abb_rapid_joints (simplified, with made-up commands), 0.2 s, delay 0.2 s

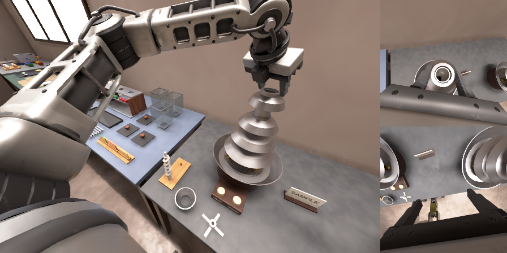R joints 128 66 -111 109 -71 98 -138, 387 -309 362, 0 0 -100, 0 -100 0, 110. L joints 113 28 -91 94 -96 69 46, 546 29 435, 58 -28 -77, -42 -91 1, 55. Torso joints 407. Base. Head 31 38. Camera 114 45 573, 67 41 -61, 52 -85 0
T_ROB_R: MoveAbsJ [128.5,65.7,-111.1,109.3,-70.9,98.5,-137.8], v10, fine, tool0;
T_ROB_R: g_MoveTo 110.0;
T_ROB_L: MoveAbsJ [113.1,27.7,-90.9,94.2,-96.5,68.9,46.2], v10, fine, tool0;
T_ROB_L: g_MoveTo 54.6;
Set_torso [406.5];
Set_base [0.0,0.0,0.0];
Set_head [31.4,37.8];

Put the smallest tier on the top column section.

T_ROB_L: MoveAbsJ [111.6,28.4,-91.8,96.1,-98.6,67.5,47.8], v50, fine, tool0;
T_ROB_L: g_MoveTo 44.7;
